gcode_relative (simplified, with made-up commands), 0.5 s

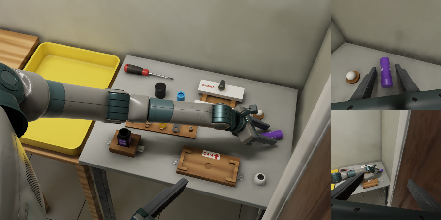R 429 -179 663, 64 57 -52, 62 -78 -9, 128. L 855 303 30, 77 -2 -64, -2 -100 1, 56. Base. Camera 287 -406 1260, 16 58 -80, 97 -25 1

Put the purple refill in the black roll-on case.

T1 G91 G1 X-0.3 Y-0.2 Z0.1
T2 G91 G1 X4.7 Y0.3 Z-5.1
